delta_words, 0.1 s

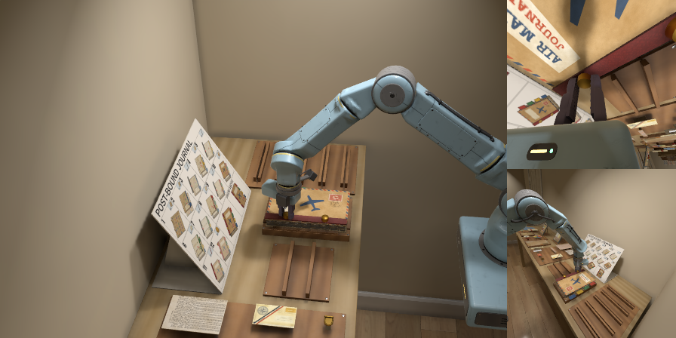R 37 1175 1321, -1 100 -1, 84 0 -54, 19. Base. Camera 1240, -3 61 79, 100 5 0

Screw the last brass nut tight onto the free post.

R left 3 near 3 cw 29 tipright 1 close 19 B500500500
